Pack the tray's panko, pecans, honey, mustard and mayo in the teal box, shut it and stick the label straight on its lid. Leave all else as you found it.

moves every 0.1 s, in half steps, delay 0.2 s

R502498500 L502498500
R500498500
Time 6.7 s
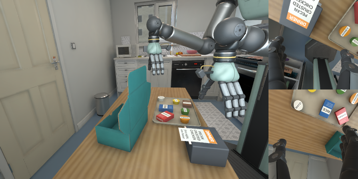C518 R526532433499600500518500402126t500425645i523574647m500574647r477574647e609504455 L571552355501600500482500598126t500576645i523426647m500426647r477426647e658514348

R494494500502496504500
R482488498504488510500
R470480496508478516500
R460474496512472522500e476492530
R452470494516464526500e470490542
R446468490520456530500e466486544
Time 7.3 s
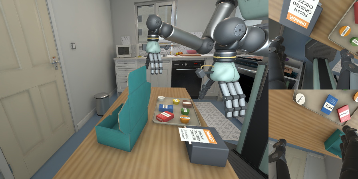C518 R521529433490599504530507405126t500425645i523574647m500574647r477574647e606503459 L571552355501600500482500598126t500576645i523426647m500426647r477426647e658514348

R442464487526450532500e464482548
R442466485530444532500e462478552
R446470482534438532500e463476558
R452478484538434530500e465472564
R460490488542434526500
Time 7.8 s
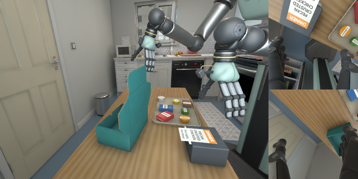C518 R504521429458589515562541433126t500425645i523574647m500574647r477574647e596498473 L571552355501600500482500598126t500576645i523426647m500426647r477426647e658514348

R466502494548432522500
R474516502550432518500e471460570
R482530514550434512500e481460570
R492544528552438508500e485458570
R500552540552442504500e487456568
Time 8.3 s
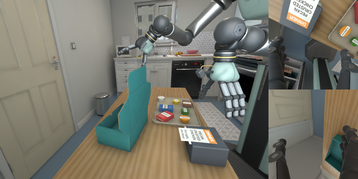C518 R494521427431570515572570505126t500425645i523574647m500574647r477574647e588487493 L571552355501600500482500598126t500576645i523426647m500426647r477426647e658514348

R506558552550446498500
R511560562546452494500
R517560568540458492500
R519558570536464492500
R521550566532470492500
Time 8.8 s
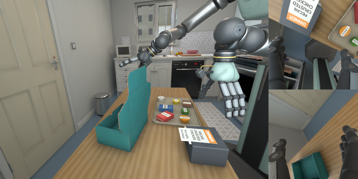C518 R494537441425565509552551569126t500425645i523574647m500574647r477574647e586475510 L571552355501600500482500598126t500576645i523426647m500426647r477426647e658514348

R521542562526476490500
R518532550520482492500
R514522538514486494500
R510510522508492496500
R506502508e496492500
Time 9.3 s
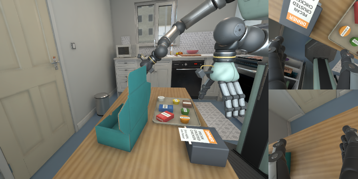C518 R499550457428568508536527589126t500425645i523574647m500574647r477574647e588469519 L571552355501600500482500598126t500576645i523426647m500426647r477426647e658514348

hold
hold
hold
hold
hold
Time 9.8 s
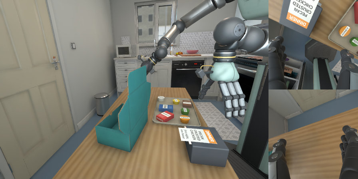C518 R500551459428569508534525591126t500425645i523574647m500574647r477574647e588468520 L571552355501600500482500598126t500576645i523426647m500426647r477426647e658513348

R504496498
hold
R502496498
R502496498
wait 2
B503502502
B512508509
B525516518
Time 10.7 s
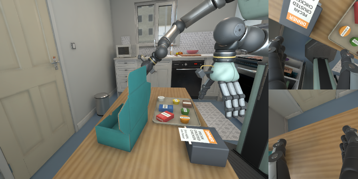C518 R500550459428569508534525591126t500425645i523574647m500574647r477574647e587468519 L571552355501600500482500598126t500576645i523426647m500426647r477426647e658513348

L496504492 B536523526
B543527531
B543528531
B538525528
B527518520
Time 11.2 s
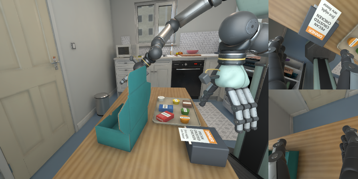C518 R482551429428569502526525593126t500425645i523574647m500574647r477574647e561468494 L562552332501600500473500596126t500576645i523426647m500426647r477426647e648513331

B515509511
hold
hold
hold
hold
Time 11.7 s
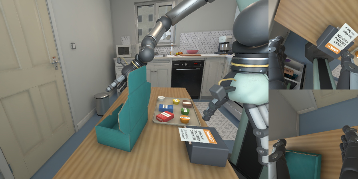C518 R474550411428569498521525595126t500425645i523574647m500574647r477574647e552468484 L558552318500600500469500595126t500576645i523426647m500426647r477426647e646514323

hold
hold
hold
hold
hold
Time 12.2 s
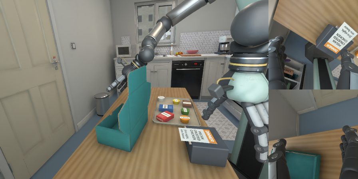C518 R473550411428569498521525595126t500425645i523574647m500574647r477574647e552468483 L558552318501600500469500595126t500576645i523426647m500426647r477426647e645513323

hold
R506502496500500494500t500504500i500496500m500496500r500496500
R512506496498500486500t500507500i500493500m500493500r500493500
R518508496498502476500t500510500i500490500m500490500r500490500
R524510494498502468500t500510500i500490500m500490500r500490500
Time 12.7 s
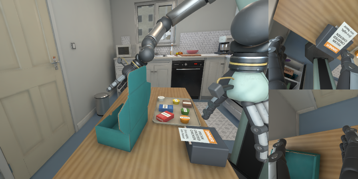C518 R474551411430572498522525594126t500427645i523571647m500571647r477571647e552469483 L558552319501600500469500595126t500576645i523426647m500426647r477426647e645513323

R526510490498502466500t500509500i500489500m500489500r500489500
R528510488500504464500t500507500i500489500m500489500r500489500
R530510484500504462500t500506499i500489499m500489499r500489499
R532508482500502462500t500506499i500489499m500489499r500489499
R534508478500502462500t500507500i500489500m500489500r500489500
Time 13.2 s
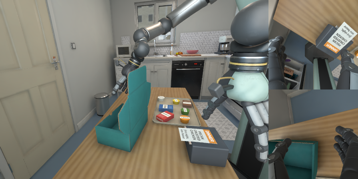C518 R482555408458591497532517593096t500440646i523554647m500554647r477554647e550472475 L558552319501600500469500595126t500576645i523426647m500426647r477426647e645513323

R534510474502502462500t500508499i500489500m500489500r500489500
R536514470502502462500t500509499i500488500m500488500r500488500
R532518470504502466500t500510500i500488500m500488500r500488500
R524516478504502474500t500510500i500495500m500495500r500495500
R514510488504502484500t500510500i500495500m500495500r500495500
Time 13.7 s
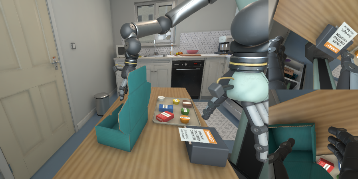C518 R491559402489599498538506592072t500449645i523539646m500539646r477539646e544472456 L558552319501600500469500595126t500576645i523426647m500426647r477426647e645513323

R508504496502500492500t500510500i500497500m500497500r500497500
R504500500t500510500
Rt500503500i500498500m500498500r500498500
Rt500513498i500492499m500492499r500492499
Rt500502500i500497500m500497500r500497500
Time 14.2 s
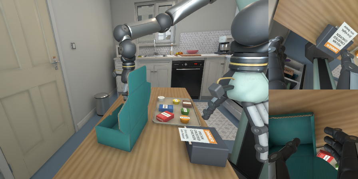C518 R493561400500600500538500592053t500462645i523533647m500533647r477533647e542471450 L558552318501600500469500595126t500576645i523426647m500426647r477426647e645513323

R502506500t500504500i500495500m500495500r500495500
R502514500t500504501i500496501m500496501r500496501
R504518500
R502516502t500505500i500495500m500495500r500495500
R502516502t500505500i500494500m500494500r500494500
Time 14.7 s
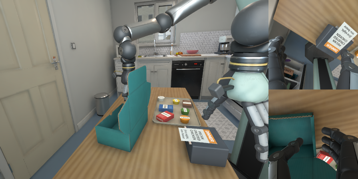C518 R493563400500600500538500592040t500468645i523526647m500526647r477526647e543472449 L558552318501600500469500595126t500576645i523426647m500426647r477426647e645513323

R502516500t500505500i500494500m500494500r500494500
R504516500t500505500i500495500m500495500r500495500
R504514500t500505500i500494500m500494500r500494500
R502512500t500505500i500494500m500494500r500494500
R502512502t500505500i500494500m500494500r500494500
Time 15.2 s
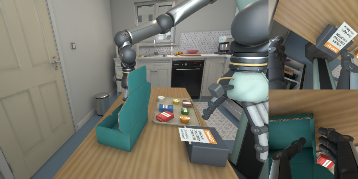C518 R493568400500600500539500592026t500475645i523519647m500519647r477519647e543473448 L558552318501600500469500595126t500576645i523426647m500426647r477426647e645513323

R502510500t500505500i500494500m500494500r500494500
R502508500t500505500i500494500m500494500r500494500
R502508500t500505500i500494500m500494500r500494500
R502508500t500505500i500494500m500494500r500494500
R502504500t500505500i500494500m500494500r500494500
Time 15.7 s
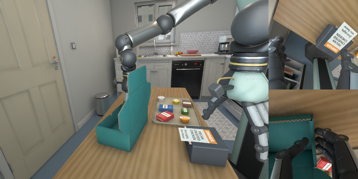C518 R493572400500600500538500592012t500482645i523511647m500511647r477511647e544474446 L558552318501600500469500595126t500576645i523426647m500426647r477426647e645513323

R504502500500502500500t500503499i500497499m500497499r500497499
R506502496500506500500t500510496i500495497m500495497r500495497
R510502490500514500500t500516492i500492495m500492495r500492495
R516502482500524500500t500517492r500491496
R520500474500530500500i500493497m500491497r500490496
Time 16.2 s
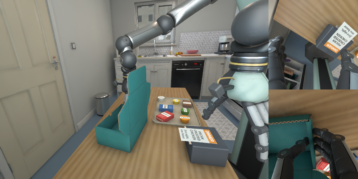C518 R493573400500600500542500591005t500484645i523506647m500507647r477507647e544474446 L558552319501600500469500595126t500576645i523426647m500426647r477426647e645513323

R524500470500534502500r500488495
R524500470500538502500m500491497
R522500474500540500500r500490496
R522500470500538500500
R520500470500538500500
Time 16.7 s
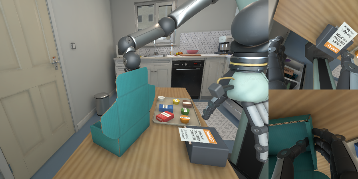C518 R498573393500600500567500574004t500485644i523506646m500507647r477507647e546478443 L558552318501600500469500595126t500576645i523426647m500426647r477426647e645513323

R520500472500538500500
R520500472500538500500
R518500472500538500500
R516500472500538502500
R518500470500538502500
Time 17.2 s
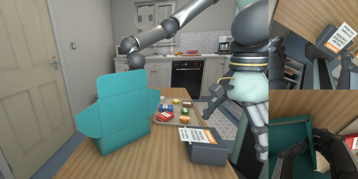C518 R503573385500600500589500546004t500485644i523506646m500507647r477507647e548480438 L558552318501600500469500595126t500576645i523426647m500426647r477426647e645513323

R516500472500538500500
R514500472500538500500
R512500472500536500500
R512500474500538500500
R508500476500538502500
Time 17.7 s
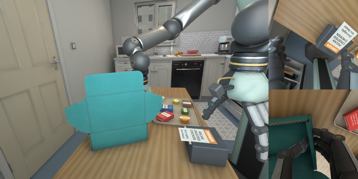C518 R506573377500600500599500512004t500485644i523506646m500507647r477507647e551482432 L558552318501600500469500595126t500576645i523426647m500426647r477426647e645513323

R506500476500538502500
R504500480500538500500
R504500480500538500500
R502500482500538500500e510506478
R500500484500536500500e510504480
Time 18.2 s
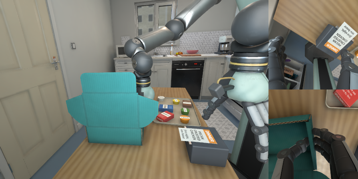C518 R507573370500600500597500477004t500485644i523506646m500507647r477507647e552483426 L558552318501600500469500595126t500576645i523426647m500426647r477426647e645513323

R498500488500538502500
R496500490500538502500
R492500494500538500500
R490500496500536500500
R488500498500538502500i500495498m500491496r500488495
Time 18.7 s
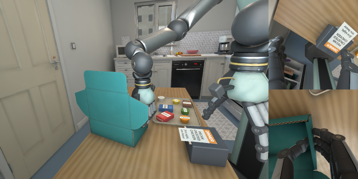C518 R506573366500600500583500444004t500485644i523506646m500506647r477508647e554483422 L558552318501600500469500595126t500576645i523426647m500426647r477426647e645513323

R488500502502538502500
R486500506502538500500
R484500510500538500500
R482500514500538502500
R484500516500538502500
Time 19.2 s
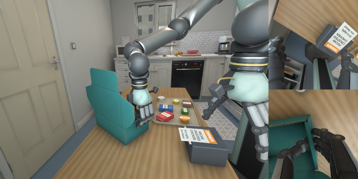C518 R502573366501600500559500419004t500485644i523506646m500506647r477507647e554483420 L558552318501600500469500595126t500576645i523426647m500426647r477426647e645513323

R482500522500538500500
R480500526500538500500
R478500528500538502500
R480500532500538502500
R480500538500538500500
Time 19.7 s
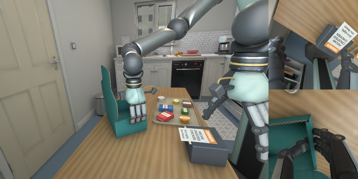C518 R497573371500600500527500404004t500485644i523506646m500506647r477507647e554483422 L558552318501600500469500595126t500576645i523426647m500426647r477426647e645513323

R478500542500538500500
R478500544502536500500
R478500550502538500500
R480500554500536502500
R482500552500532502500
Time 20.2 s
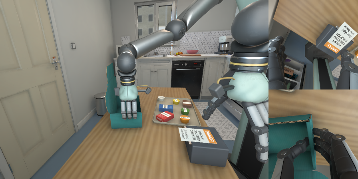C518 R491573381501600500491500400004t500485644i523506646m500506647r477507647e553484427 L558552318501600500469500595126t500576645i523426647m500426647r477426647e645513323

R486500542500526500500
R492500526500518500500t500512495i500495498m500493497r500492496
R498500514t500504498i500498499m500498499r500497499
Rt500499500i500501500m500501500r500501500
hold
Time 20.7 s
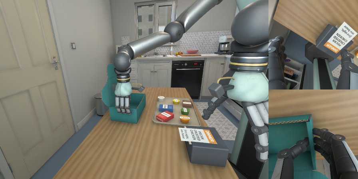C518 R487573391500600499468500405004t500485644i523506646m500507647r477507647e553485432 L558552318501600500469500595126t500576645i523426647m500426647r477426647e645513323

Rt500499500i500501500m500501500r500501500
R502498504t500499500i500501500m500501500r500501500
Rt500497500i500503500m500503500r500503500
Rt500492500i500510500m500509500r500509500
Rt500490500i500514500m500514499r500514499
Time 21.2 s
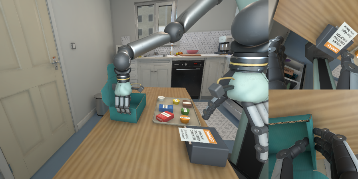C518 R487573391500600500467500405010t500482645i523509646m500510647r477510647e553485433 L558552318501600500469500595126t500576645i523426647m500426647r477426647e645514323

Rt500488500i500515500m500515500r500515500
Rt500487500i500514500m500514500r500514500
Rt500487500i500513500m500513500r500512500
Rt500487500i500512500m500512500r500512500
Rt500487500i500512500m500512500r500512500
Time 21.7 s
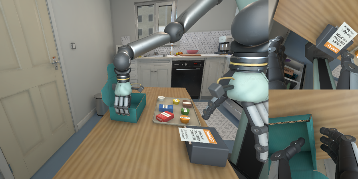C518 R487573391500600500468500405042t500468645i523527647m500527647r477528647e553485433 L558552318501600500469500595126t500576645i523426647m500426647r477426647e645514323

Rt500487500i500512500m500512500r500512500
Rt500491500
Rt500496500
hold
Rt500502500
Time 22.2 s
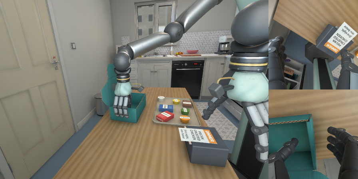C518 R487573391500600500468500405071t500453645i523542647m500542647r477542647e553485433 L558552318501600500469500595126t500576645i523426647m500426647r477426647e645514323

R504496500
R504492500
R502484500
R502474500
R502462500500502500500
R504454500
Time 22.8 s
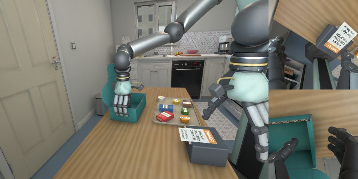C518 R487570391500600500468500405070t500455645i523543647m500543647r477543647e553485433 L558552318501600500469500595126t500576645i523426647m500426647r477426647e645514323

R502456500
R502466502
R502480502
R502492500
hold
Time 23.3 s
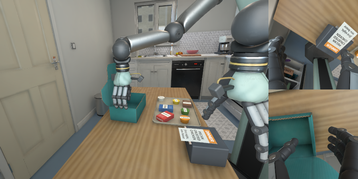C518 R487561391500600500467500406070t500455645i523543647m500543647r477543647e553485432 L558552318501600500469500595126t500576645i523426647m500426647r477426647e645514323

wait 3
R502496502
R496492504502498504500
R484486508502494510500
R476480512502492516500
R470472514504488522500e496500532
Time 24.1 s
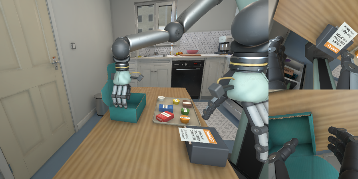C518 R485560392498600501468500405070t500455645i523543647m500543647r477543647e553485433 L558552318501600500469500595126t500576645i523426647m500426647r477426647e645514323

R470468510506482526500e494496540
R478468504506476526500e496498546
R494472496504468526500e498500552
R516480488504462524500e501500558
R544494480504458518500e503498558
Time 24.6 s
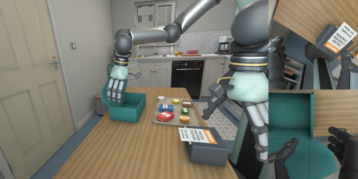C518 R477553394476597503485499401070t500455645i523543647m500543647r477543647e553486445 L558552318501600500469500595126t500576645i523426647m500426647r477426647e645513323

R570508477506456512500e505494560
R596524481506454504500e505492560
R618538489504454496500e509494558
R630544501504456490500e510494554
R640546511504460486500e510490550
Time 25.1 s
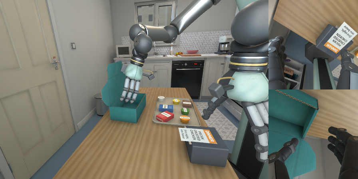C518 R495555389465593495526504404070t500455645i523543647m500543647r477543647e555485462 L558552318501600500469500595126t500576645i523426647m500426647r477426647e645513323

R634540517504466484500e508490544
R618532521504472482500e506492534
R594524521502480484500e506494526
R566516515502486488500e504496518
R534506508e502498506
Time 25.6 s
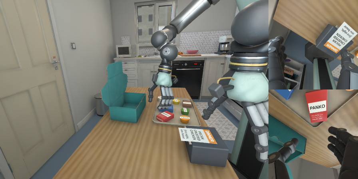C518 R530566393481597489557502418070t500455645i523543647m500543647r477543647e558483474 L558552319501600500469500595126t500576645i523426647m500426647r477426647e645513323

R512500502
hold
hold
hold
R500498500
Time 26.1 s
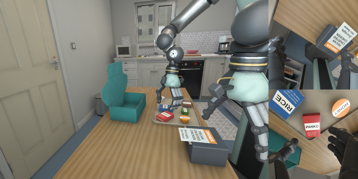C518 R537568394485598489560500420070t500455645i523543647m500543647r477543647e558482475 L558552318501600500469500595126t500576645i523426647m500426647r477426647e645513323

hold
R500500500
hold
R500498500
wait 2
R502512502t500501500i500499500m500499500r500499500
R504526502t500503500
R506540500t500506500i500497500m500497500r500497500
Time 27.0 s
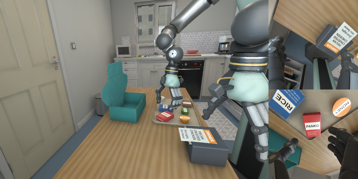C518 R536568394485598488560500420070t500455645i523543647m500543647r477543647e558483475 L558552318501600500469500595126t500576645i523426647m500426647r477426647e645513323

R504546500t500503500
R504540500500498500500t500505500i500495500m500495500r500495500
R502530500t500505500i500495500m500495500r500495500
R502518500i500495500m500495500r500495500
R502512500t500505500i500495500m500495500r500495500
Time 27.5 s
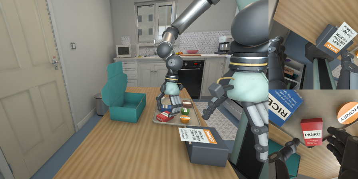C518 R537579394485598489561500420062t500459645i523539647m500539647r477539647e561486474 L558552318501600500469500595126t500576645i523426647m500426647r477426647e645513323

R502508500t500505500i500495500m500495500r500495500
R502506500t500505500i500495500m500495500r500495500
R502504500t500505500i500495500m500495500r500495500
Rt500501500i500495500m500495500r500495500
R502494500i500499500m500499500r500499500
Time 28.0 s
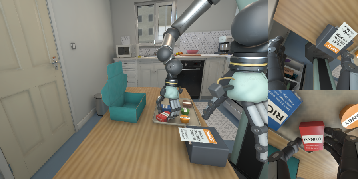C518 R537582395485598488561500421049t500465645i523532647m500532647r477532647e561486474 L558552318501600500469500595126t500576645i523426647m500426647r477426647e645513323

R502486500t500505499i500499499r500499499
R500468500t500509498i500498499m500498499r500498499
R500454500t500511498i500496499m500496499r500496499
R502454500t500509498
R502462500i500495499m500494499r500496499
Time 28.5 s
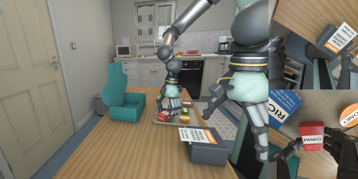C518 R537578395485598488561500421047t500467645i523531646m500532647r477530646e560485475 L558552318501600500469500595126t500576645i523426647m500426647r477426647e645513323

R500478500m500493499
Rt500508499i500494500r500497500
hold
hold
Rr500500501
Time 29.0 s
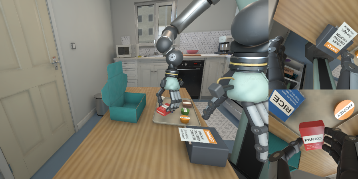C518 R537572395485598488561500421046t500468645i523531646m500532647r477528646e559484475 L558552318501600500469500595126t500576645i523426647m500426647r477426647e645513323

hold
R504498498
hold
hold
hold
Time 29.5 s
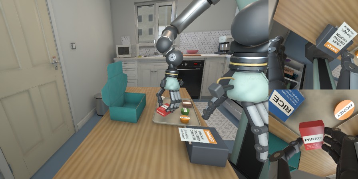C518 R537572394485598488561500421046t500468645i523531647m500532647r477527647e559484475 L558552318501600500469500595126t500576645i523426647m500426647r477426647e645513323

R488494506500506500500
R472490516500514500500
R454480528500524500500
R444472539502530498500
R446462546502534498500
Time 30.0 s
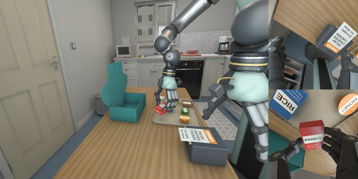C518 R531570398484598490552500415046t500468645i523531647m500532647r477527647e559482476 L558552318501600500469500595126t500576645i523426647m500426647r477426647e645513323

R458456552502536500500
R468456554500538500500e488468526
R470460552500538500500e480456526
R458468548502536500500e474452516
R444478543502536500500e476462506
